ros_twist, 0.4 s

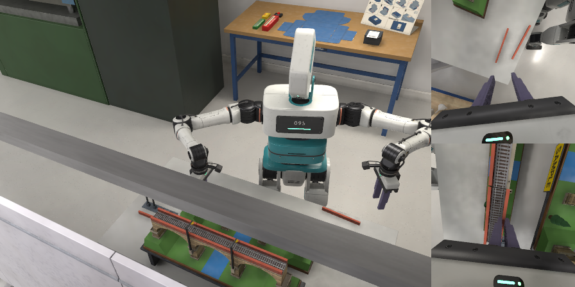R 433 -396 194, 0 1 -100, 94 -35 -1, 7. L 420 319 223, 0 0 -100, -99 -16 0, 48. Base. Camera 1521 -84 1444, -75 -16 -64, -15 99 -8

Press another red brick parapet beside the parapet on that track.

right_twist: {linear: {x: 0.000, y: -0.002, z: -0.016}, angular: {x: 0.00, y: 0.00, z: 0.02}}
right_gripper: {position: 0.000}
left_twist: {linear: {x: 0.000, y: 0.000, z: 0.000}, angular: {x: 0.00, y: 0.00, z: 0.00}}
left_gripper: {position: 0.048}
cmd_vel: {linear: {x: 0.000, y: 0.000}, angular: {z: 0.000}}
